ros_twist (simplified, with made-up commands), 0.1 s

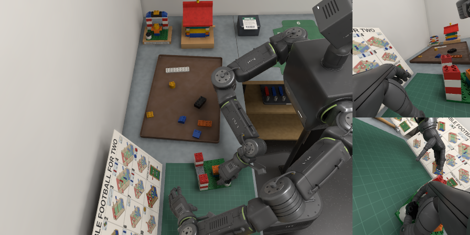R 404 168 22, 1 -1 -100, 96 26 1, 15, tips 14 20 89, 15 57 89, 5 38 53, -8 36 47, -18 35 42. L 576 229 66, -28 -51 -81, -56 78 -30, 81, tips 13 10 103, 18 -89 104, 3 -90 105, -11 -90 102, -24 -88 86. Base. Camera 626 634 1093, -5 -61 -79, -99 14 -5

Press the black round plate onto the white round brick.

right_twist: {linear: {x: 0.004, y: -0.006, z: 0.040}, angular: {x: 0.00, y: 0.00, z: 0.00}}
right_gripper: {position: 0.013}
right_thumb: {thumb_x: -0.004, thumb_y: -0.040, thumb_z: 0.010}
right_index: {index_x: -0.010, index_y: 0.050, index_z: 0.015}
right_middle: {middle_x: 0.000, middle_y: 0.000, middle_z: 0.000}
right_ring: {ring_x: 0.000, ring_y: 0.000, ring_z: 0.000}
right_little: {little_x: 0.000, little_y: 0.000, little_z: 0.000}
left_twist: {linear: {x: 0.003, y: 0.002, z: -0.003}, angular: {x: 0.00, y: 0.00, z: 0.00}}
left_gripper: {position: 0.081}
left_thumb: {thumb_x: 0.000, thumb_y: 0.000, thumb_z: 0.000}
left_index: {index_x: 0.000, index_y: 0.000, index_z: 0.000}
left_middle: {middle_x: 0.000, middle_y: 0.000, middle_z: 0.000}
left_ring: {ring_x: 0.000, ring_y: 0.000, ring_z: 0.000}
left_little: {little_x: 0.000, little_y: 0.000, little_z: 0.000}
cmd_vel: {linear: {x: 0.000, y: 0.000}, angular: {z: 0.00}}
